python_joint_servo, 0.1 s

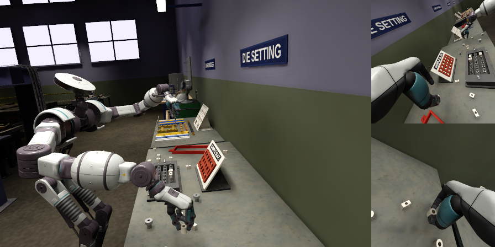R joints 111 64 -91 69 77 -44 19, 885 -618 929, 6 -1 -100, 99 -14 6, 5, tips 21 41 153, 23 78 154, 9 55 78. L joints 97 70 -46 113 93 -67 0, 686 296 1187, 15 -13 -98, -74 64 -20, 22, tips 22 -28 154, 22 -88 155, 9 -55 93. Torso joints 431. Base. Camera 1060 -1370 1497, -17 96 -22, 98 16 -8
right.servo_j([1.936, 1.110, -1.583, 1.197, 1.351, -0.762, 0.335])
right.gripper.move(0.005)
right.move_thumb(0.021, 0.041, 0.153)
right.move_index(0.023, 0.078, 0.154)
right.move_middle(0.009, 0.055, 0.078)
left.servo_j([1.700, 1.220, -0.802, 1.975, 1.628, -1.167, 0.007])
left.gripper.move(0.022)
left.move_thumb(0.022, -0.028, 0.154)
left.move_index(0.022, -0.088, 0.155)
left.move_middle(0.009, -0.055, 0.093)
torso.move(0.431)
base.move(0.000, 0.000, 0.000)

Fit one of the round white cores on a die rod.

right.servo_j([1.970, 1.142, -1.605, 1.358, 1.252, -0.813, 0.498])
right.gripper.move(0.000)
right.move_thumb(0.023, 0.053, 0.149)
right.move_index(0.025, 0.066, 0.151)
right.move_middle(0.009, 0.056, 0.078)
left.servo_j([1.698, 1.220, -0.804, 1.975, 1.626, -1.165, 0.007])
torso.move(0.432)
